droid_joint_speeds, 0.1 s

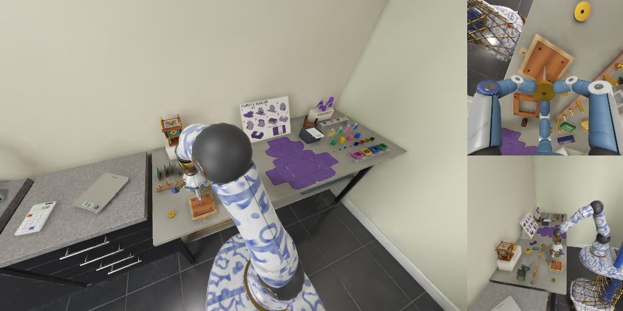R joints -38 24 -16 111 9 47 13, 440 179 138, -2 -1 -100, 100 9 -2, 29, tips 0 -24 132, 19 11 132, -19 10 132. Torso joints 582. Base. Camera 19 129 759, 68 -19 -70, -27 -96 0

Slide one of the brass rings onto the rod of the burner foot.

[0.00, 0.03, 0.01, 0.03, 0.01, -0.06, 0.00, 0.90, 0.000, 0.000, 0.000, 0.000, 0.000, 0.000, 0.000, 0.000, 0.000, 0.000, 0.000, 0.000, 0.00]
